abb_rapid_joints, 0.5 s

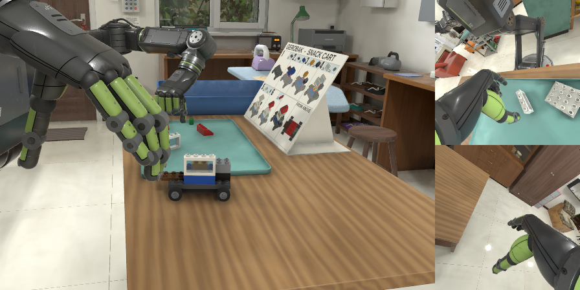R joints 139 88 -105 111 89 -87 23, 401 -422 1047, 1 0 -100, 100 0 1, 96, tips 15 -12 123, 21 106 124, 4 106 125, -13 107 122, -28 104 102. L joints 98 69 -97 99 129 -96 -99, 360 306 887, 1 -1 -100, 65 76 0, 51, tips 15 -2 124, 15 -92 125, 6 -44 74, -10 -40 66, -21 -39 60. Torso joints 309. Base. Camera 528 -783 1180, -4 95 -31, 100 4 2
T_ROB_R: MoveAbsJ [139.4,87.7,-105.4,111.3,89.1,-86.5,23.4], vmax, fine, tool0;
T_ROB_R: g_MoveTo 96.0;
T_ROB_R: Set_thumb [15.0,-12.0,123.1];
T_ROB_R: Set_index [21.1,105.6,124.2];
T_ROB_R: Set_middle [4.0,106.3,125.3];
T_ROB_R: Set_ring [-12.5,106.7,121.6];
T_ROB_R: Set_little [-28.1,104.4,102.2];
T_ROB_L: MoveAbsJ [97.6,68.5,-96.8,98.7,129.5,-95.6,-98.8], vmax, fine, tool0;
T_ROB_L: g_MoveTo 51.2;
T_ROB_L: Set_thumb [15.2,-1.7,124.2];
T_ROB_L: Set_index [15.1,-92.1,125.2];
T_ROB_L: Set_middle [6.0,-43.7,73.9];
T_ROB_L: Set_ring [-9.7,-40.0,65.7];
T_ROB_L: Set_little [-21.4,-38.6,59.8];
Set_torso [308.6];
Set_base [0.0,0.0,0.0];

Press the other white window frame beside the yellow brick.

T_ROB_R: Set_thumb [14.9,-12.0,123.1];
T_ROB_L: MoveAbsJ [96.4,70.2,-97.0,98.4,128.3,-96.0,-100.6], vmax, fine, tool0;
T_ROB_L: g_MoveTo 51.4;
T_ROB_L: Set_thumb [15.1,-0.9,124.3];
T_ROB_L: Set_index [15.4,-92.3,125.2];
T_ROB_L: Set_middle [6.0,-43.7,74.0];
T_ROB_L: Set_ring [-9.8,-40.1,65.2];
T_ROB_L: Set_little [-21.2,-38.6,59.9];
